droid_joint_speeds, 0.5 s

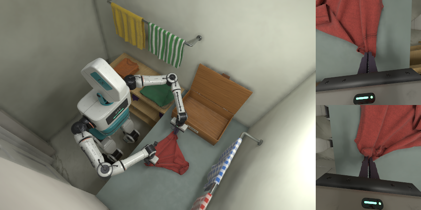R joints 88 20 -100 89 -93 84 -20, 468 -80 854, 0 -8 -100, 100 0 0, 5. L joints 90 48 -103 91 94 -74 -49, 497 251 846, -1 -9 -100, -100 1 1, 3. Torso joints 355. Base. Camera 682 -361 2303, -27 44 -86, 80 59 5

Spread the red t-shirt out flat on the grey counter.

[-0.06, -0.03, -0.03, -0.04, -0.05, -0.06, 0.00, 0.99, -0.06, -0.02, -0.01, -0.02, -0.04, 0.06, 0.01, 0.99, 0.000, 0.000, 0.000, 0.000]
